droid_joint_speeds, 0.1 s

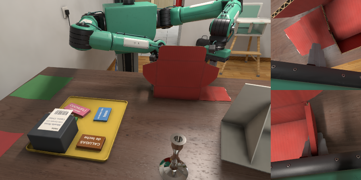R joints 95 9 -105 108 65 -92 123, 534 24 22, 46 -19 -87, -37 -93 0, 9. L joints 111 47 -111 97 102 -82 -12, 617 277 114, 3 0 -100, -85 -52 -3, 0. Torso joints 456. Base. Camera 1264 -242 504, -82 18 -54, 23 97 -2

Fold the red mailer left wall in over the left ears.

[0.02, 0.01, 0.02, 0.01, 0.03, -0.01, -0.01, 0.93, 0.06, -0.01, -0.08, -0.17, 0.11, 0.00, 1.00, 1.00, -0.017, 0.000, 0.000, 0.00]
